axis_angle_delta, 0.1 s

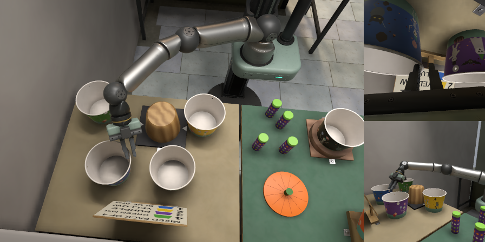R 640 -507 127, 68 22 -70, -41 90 -12, 16. Base. Camera 924 -314 1011, -44 -2 -90, -8 100 2

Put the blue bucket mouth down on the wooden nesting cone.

position: 0.0 0.0 -0.1; rotation: 0.40 -0.91 0.10 9.7
base: 0.0 0.0 0.0
